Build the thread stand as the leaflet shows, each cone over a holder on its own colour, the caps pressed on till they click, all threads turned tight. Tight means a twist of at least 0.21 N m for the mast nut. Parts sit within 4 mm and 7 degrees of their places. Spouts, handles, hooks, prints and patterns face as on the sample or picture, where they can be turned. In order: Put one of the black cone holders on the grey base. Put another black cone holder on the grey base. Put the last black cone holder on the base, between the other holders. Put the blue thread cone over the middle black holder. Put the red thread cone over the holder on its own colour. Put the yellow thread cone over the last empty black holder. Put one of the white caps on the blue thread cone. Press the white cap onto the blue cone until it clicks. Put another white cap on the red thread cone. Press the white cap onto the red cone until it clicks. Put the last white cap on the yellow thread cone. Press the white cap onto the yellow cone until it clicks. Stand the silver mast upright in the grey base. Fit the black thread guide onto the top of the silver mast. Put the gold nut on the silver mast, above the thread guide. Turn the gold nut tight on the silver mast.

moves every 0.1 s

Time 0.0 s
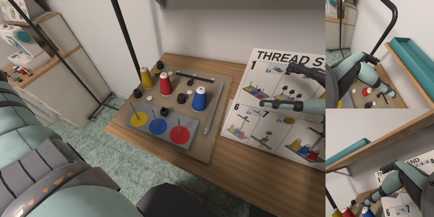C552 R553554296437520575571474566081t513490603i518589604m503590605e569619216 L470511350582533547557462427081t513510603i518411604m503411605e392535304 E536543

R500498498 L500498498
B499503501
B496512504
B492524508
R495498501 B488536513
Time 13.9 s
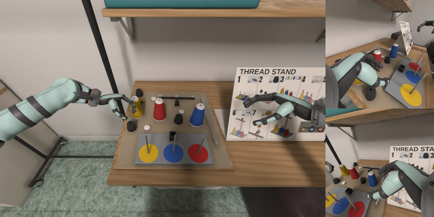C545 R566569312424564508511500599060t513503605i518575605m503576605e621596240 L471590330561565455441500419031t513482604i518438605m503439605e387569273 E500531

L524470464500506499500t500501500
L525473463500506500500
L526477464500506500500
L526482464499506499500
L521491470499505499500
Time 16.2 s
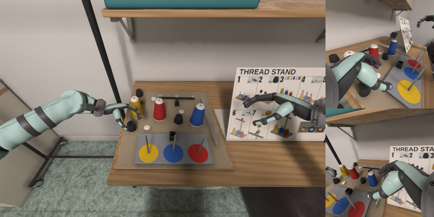C545 R566569312424564508511500599060t513503605i518575605m503576605e621596241 L473600328563564456442500418056t513495604i518427605m503427605e387574271 E500531

L482522524501494501500
L486516519500495501500
L491510512
L496505505501498500500
hold
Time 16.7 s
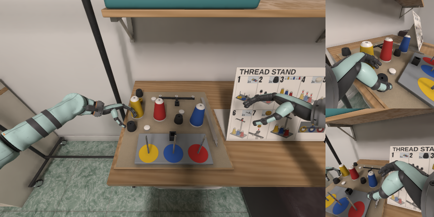C545 R566569312424564508511500599060t513503605i518575605m503576605e621596240 L466610339566564461450500414056t513495604i518427605m503427605e390578272 E500531

hold
hold
hold
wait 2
L500506499t500499500i500501500m500501500
L500515499t500495500i500503500
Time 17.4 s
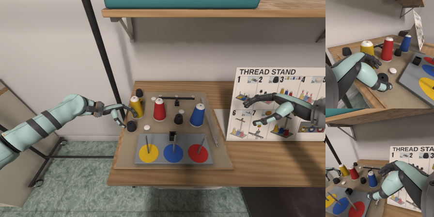C545 R566569312424564508511500599060t513503605i518575605m503576605e621596240 L466611339566564462450500413056t513495604i518427605m503427605e390579272 E500531

L500517499t501490500i500506500m500503500
L500515498t501488500i500508500m500504500e504506502
L500508498t500489499i500508500m500505500
L499501499t499504500i500498500m500501500
hold
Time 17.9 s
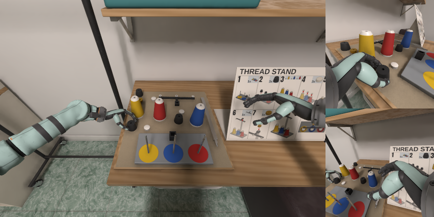C545 R566569312424564508511500599060t513503605i518575605m503576605e621596240 L466618339566564462450500413038t513483604i518435605m503432605e391582271 E500531

Lt499508500
L500499499500499500500t500503500
L500499499500493500500
L500498499500487500500
L499498498500485500500
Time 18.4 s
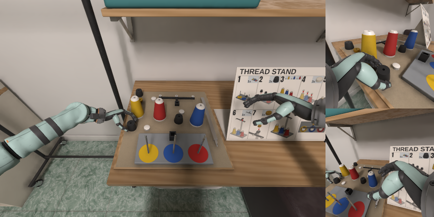C545 R566569312424564508511500599060t513503605i518575605m503576605e621596240 L466618339570564469459500409048t512491605i518431605m503431605e389581269 E500531

L499499497500485500500
L500498498500491500500
L500498499500497500500
hold
hold
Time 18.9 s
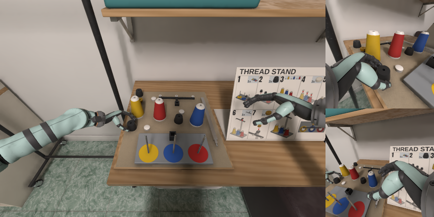C545 R566569312424564508511500599060t513503605i518575605m503576605e621596241 L466618340574564479472500404048t512491605i518431605m503431605e385578267 E500531

Lt500497500i500503500m500503500
Lt500494500i500505500m500505500
Li500505500m500505500
Lt500495500i500505500m500505500
Lt500499500i500502500m500502500
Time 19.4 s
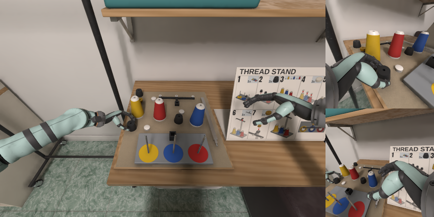C545 R566569312424564508511500599060t513503605i518575605m503576605e621596240 L466618339574564479472500404038t513486605i518437605m503436605e385578267 E500531

Lt500496500i500502500m500501500
Lt501492498i500503499m500502499
Lt501489498i500505499m500503499
L500496499
L500487499500501500500t500490498i500507499m500506499
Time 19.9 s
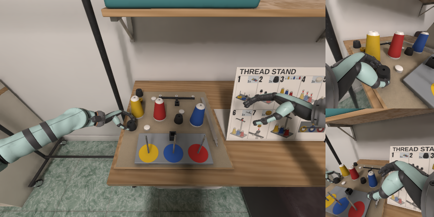C545 R566569312424564508511500599060t513503605i518575605m503576605e622596240 L466617339573564479472500404036t513484604i518437605m503435605e385578267 E500531

L500475499500502500500
L501461498500504500500
L503453495500506500500t500490499
L510453486500507500500
L517457477500508499500
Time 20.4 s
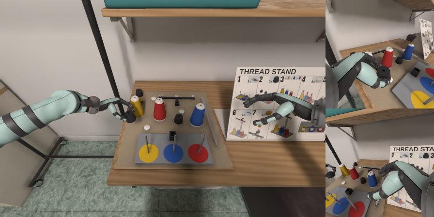C545 R566569312424564508511500599060t513503605i518575605m503576605e622596240 L468598337571565473464500407034t513484604i518438605m503437605e383568268 E500531

L521462469500508499500
L523468465500508500500
L525472463500508500500
L526475463500508500500e501484504
L525480464500507499500
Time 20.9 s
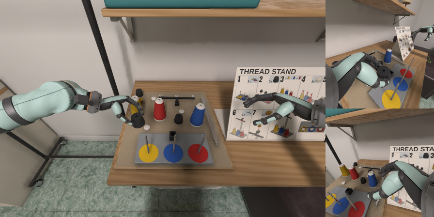C545 R566569312424564508511500599060t513503605i518575605m503576605e621596241 L480581318567565463451500413034t513484604i518438605m503437605e382557268 E500531

L523486467500507499500
L516498476499506500500
L508509487499504500500
L503509495
hold
